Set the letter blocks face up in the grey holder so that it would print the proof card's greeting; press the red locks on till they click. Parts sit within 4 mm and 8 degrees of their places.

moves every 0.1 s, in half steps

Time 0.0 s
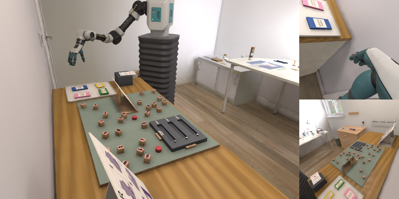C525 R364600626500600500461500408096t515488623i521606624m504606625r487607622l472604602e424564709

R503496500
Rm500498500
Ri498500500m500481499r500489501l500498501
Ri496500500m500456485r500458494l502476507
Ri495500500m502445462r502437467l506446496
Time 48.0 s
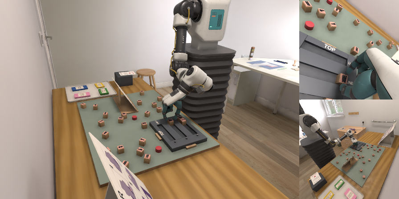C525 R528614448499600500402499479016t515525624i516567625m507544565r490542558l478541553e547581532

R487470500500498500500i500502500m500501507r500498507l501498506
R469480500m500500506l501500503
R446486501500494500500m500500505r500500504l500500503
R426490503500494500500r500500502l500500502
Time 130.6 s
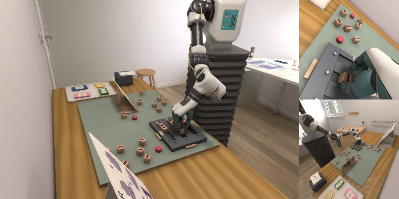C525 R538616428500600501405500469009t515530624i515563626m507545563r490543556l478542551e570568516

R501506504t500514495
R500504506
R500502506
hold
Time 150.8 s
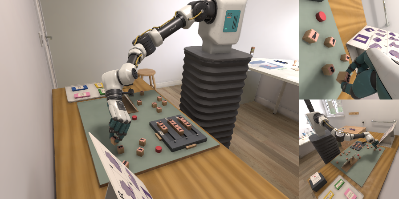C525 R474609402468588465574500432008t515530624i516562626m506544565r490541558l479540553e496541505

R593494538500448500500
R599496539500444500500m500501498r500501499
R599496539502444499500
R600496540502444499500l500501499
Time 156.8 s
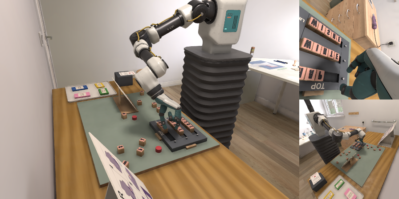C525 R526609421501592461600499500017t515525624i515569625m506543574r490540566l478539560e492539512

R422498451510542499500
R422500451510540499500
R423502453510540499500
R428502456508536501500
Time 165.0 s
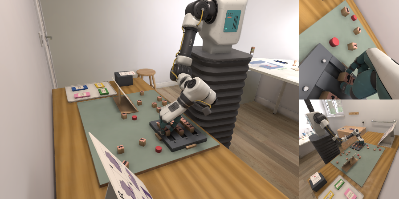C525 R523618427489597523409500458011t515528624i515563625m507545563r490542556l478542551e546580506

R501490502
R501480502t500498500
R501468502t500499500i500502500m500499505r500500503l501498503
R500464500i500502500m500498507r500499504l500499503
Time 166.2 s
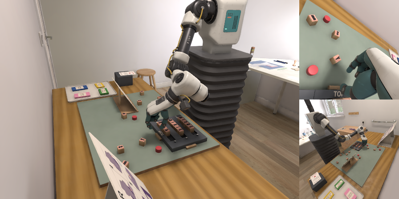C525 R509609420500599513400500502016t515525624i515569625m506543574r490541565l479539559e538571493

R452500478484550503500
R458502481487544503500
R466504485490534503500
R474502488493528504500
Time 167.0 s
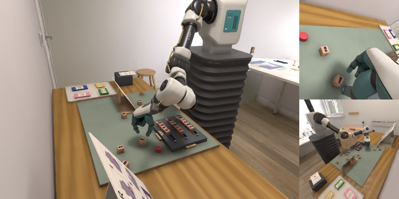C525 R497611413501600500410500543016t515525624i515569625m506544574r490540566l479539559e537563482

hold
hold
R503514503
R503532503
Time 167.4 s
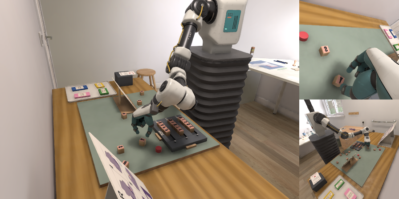C525 R497613413501600500410500543016t515525624i515569625m506544574r490540566l479539559e538563482

R501540502
R501534502498502501500t500504500i500496500
R501522502
R503512503i500496500
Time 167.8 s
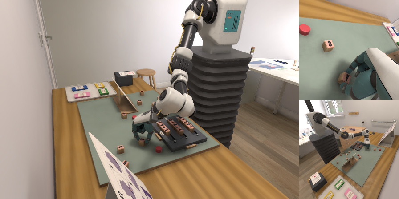C525 R497620413500600500410500544011t515528624i515566625m506544574r490540566l479539559e540563481

R501504502t500503500i500496500
Rt500503500i500498500
Rt500499500
R503494503t500505499i501494498m500500499r500500499l500500499
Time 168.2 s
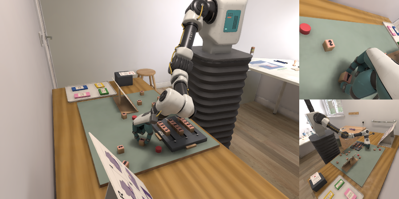C525 R497620413500600500410500544011t515529624i515565626m506544574r490540566l479539559e540563481

R503488503t501510497i502488496m500500497r500500497l500500498
R500478503t501514496i502487496l501500497
R500462503m500500497r500500497
R503452503500498500500m500500497r500500497l501501497
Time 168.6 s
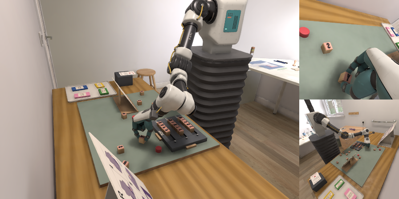C525 R497617413500600500410500544009t515530624i516563625m507544571r490540563l479539557e539563482

R511450507500492500500i501487496m500500497
R521456509501484502500m500500497r500500497l500500498
R533466511501472502500m500500497r500501497l500500498
R544474512500462500500
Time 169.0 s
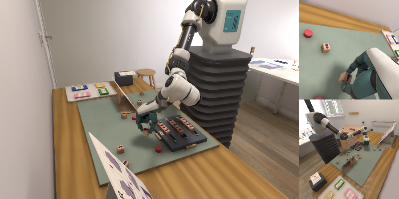C525 R502608415499600500405500530009t515530624i515563625m507544567r490541559l479539553e537566486

R554482517500452500500m500500497r500501497l500501498
R561488519500446500500
R564494519500444500500
R565498518500446500500m500501498r500501499l500501499
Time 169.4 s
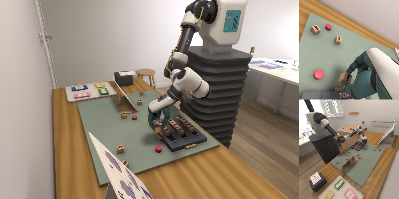C525 R514606418499600500400499493009t515530624i515563625m507544564r490541557l478540552e537573498

R558502516500450500500
R551506514500456500500
R542508512500464500500
R532510510502472499500
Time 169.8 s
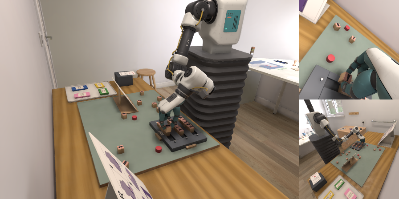C525 R523608420499600500406499466009t515530624i515563625m507545563r490542556l478541551e539578507

R521512506499480498500
R515516505499488498500
R508520503
R504520502
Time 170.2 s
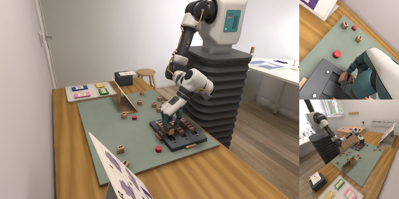C525 R526612421500600500410500457009t515530624i515563625m507545563r490542556l478541551e540580511

R503514500500500500500
hold
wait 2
R500500503502502499500
R497504505503504500500
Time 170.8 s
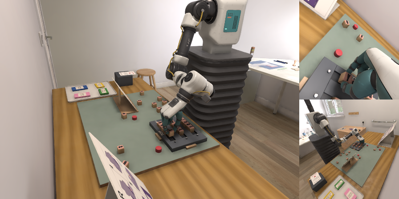C525 R526614421500600500409500457009t515530624i515563625m507545563r490542556l478541551e540580511

R497508505
R500510503
R500508503
R500506503
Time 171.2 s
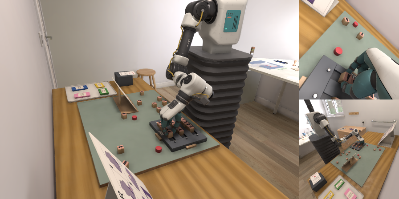C525 R525616422500600501409500459009t515530624i515563625m507545563r490542556l478541551e541580512

R501504504
R501504504
hold
hold
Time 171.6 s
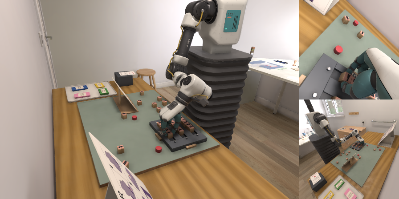C525 R525618422500600501409500459009t515530624i515563625m507545563r490542556l478541551e541580512

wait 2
R501498502t501507498i501494498
R501500502t500499500i500499500
Rt500498500i500502500
Rt500497500i500503500
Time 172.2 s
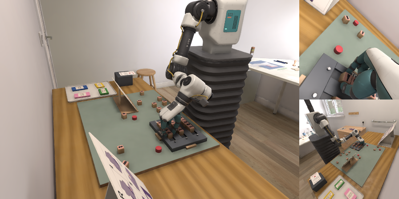C525 R525618422500600501409500459012t515528624i515565625m507545563r490542556l478541551e541580512

R501490502
R501480502
R501468502t500499500i500502500m500499505r500498503l501498502
R500464500t500499500m500498507r500498506l501498505
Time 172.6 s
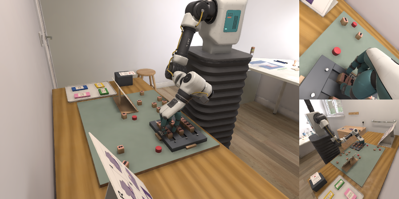C525 R525614423500600501409500459014t515526624i515567625m507544566r490541558l479540552e540580512

R486468493m500498508r500500505l501498505
R470476486t500499500i500501500m500500505r500500503
R449482478m499501504r500500502l500500502
R430484470m499500502r500500502l500500502
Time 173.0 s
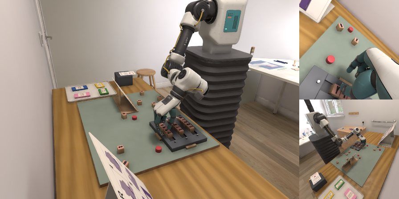C525 R517610419500600501409500459016t515525624i515569625m506543572r490540563l479539557e534577509

R412486462m500500502r500500502
R400488457r500500502l500500502
R397492457r500500502
R395498458
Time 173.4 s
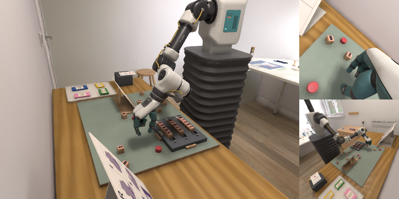C525 R496609410500600501409501459016t515525624i515569625m507543574r490541565l478539559e522568502

R405500460498500501500
R418502465
R435502474
R449502480
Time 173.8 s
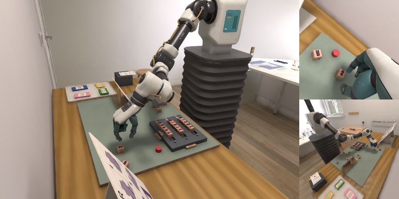C525 R480610403500600501409501459016t515525624i515569625m507543574r490541565l478539559e520562494

R467502486
R481500493
R493498498498500501500
hold
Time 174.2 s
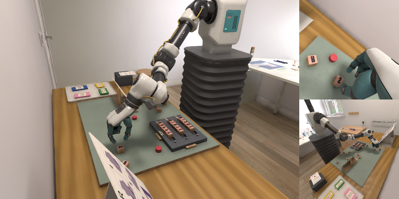C525 R476611401500600501409500459016t515525624i515569625m507543574r490541565l478539559e520560491

hold
hold
R504514502
R504530502
R504540502
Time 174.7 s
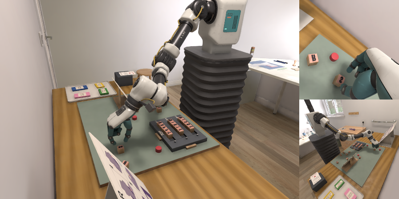C525 R476613402500600501409500459016t515525624i515569625m507543574r490541565l478539559e522561490

R503534500497500500500t500503500i500497500
R501524502
R503514503i500497500
Rt500503500i500497500
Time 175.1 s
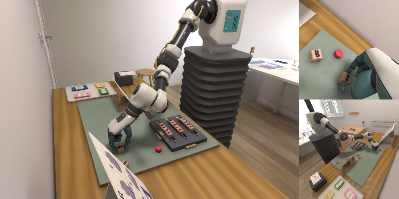C525 R476620401500600500409500459012t515528624i515567625m507543574r490541565l478539559e524561489

Ri500497500
Rt500503500i500497500
Rt500501500i500499500
R500488503t501506498i501494498m500500499r500500499l500501499
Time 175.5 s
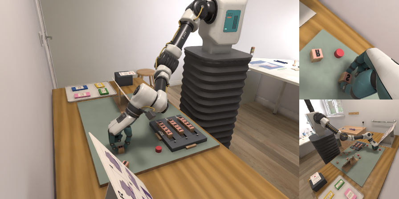C525 R476620401500600499409500459010t515529624i515565625m507543574r490541565l478539559e524562489

R501476502t501511497i502488497m500500497r500500497l501500497
R501462502t501513496i502487496l501501497
R503452503m500500497r500500497
R508452506500492500500i501488496m500500497r500500497l501501498
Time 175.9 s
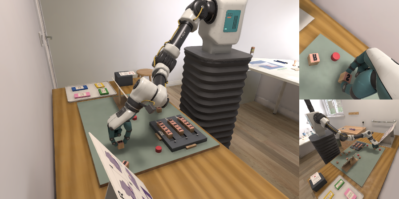C525 R476613401500600499409500458008t515530624i516563625m507543570r490541562l479540556e522561491

R516458507500482500500t501513497m500500497l500500498
R529470512500470500500m500500497r499500497l500500498
R536478514500458500500
R545486519500448500500m500500497r500501497l500501498
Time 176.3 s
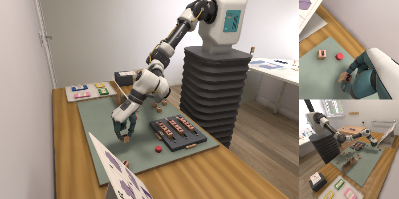C525 R482608403500600499421499438008t515530624i515563625m507543567r490541559l479540554e514560499

R551490520500442500500
R554492520500438500500m500500497r500501498l500501498
R555492518502438499500
R555494518502438499500
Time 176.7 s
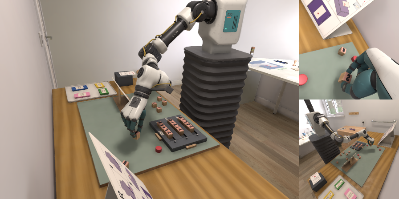C525 R493607407499600500454500411008t515530624i515563625m507543564r490542557l478541552e504556510

R555494518500438500500m500501499r500501499l500501499
R552494518499438498500
R552494518499438498500
R552494518500438500500
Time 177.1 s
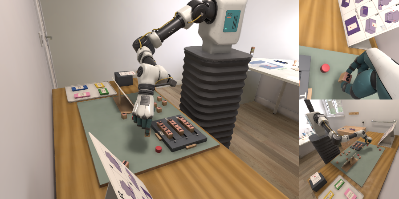C525 R503607411499600500497499400009t515530624i515563625m507544563r490542556l478542551e496547515

R552494518500438500500
R552496518502440499500
R554496517502440499500
R554496517500438500500
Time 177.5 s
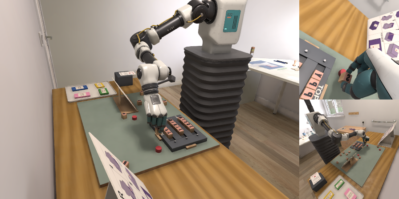C525 R514607415499600500539500408009t515530624i515563625m507544563r490542556l478542551e493541515

R552496518500438500500
R554496520500438500500
R555498518502438499500
R555498518502438499500
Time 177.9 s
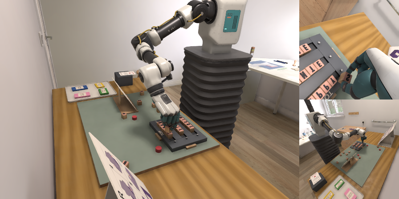C525 R525607419500600500574500433009t515530624i515563625m507544563r490542556l478542551e494543512

R555500518500438500500
R552500518500438500500
R552500518500438500500
R554500520500438500500
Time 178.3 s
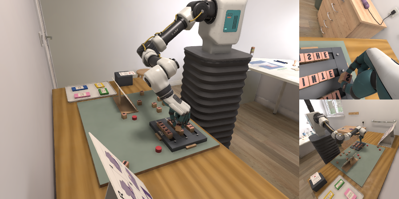C525 R534607422500600500594500465009t515530624i515563625m507544563r490542556l478542551e502552506

R554500520500438500500
R554500520500438500500
R552500518501440502500
R548502517501444502500
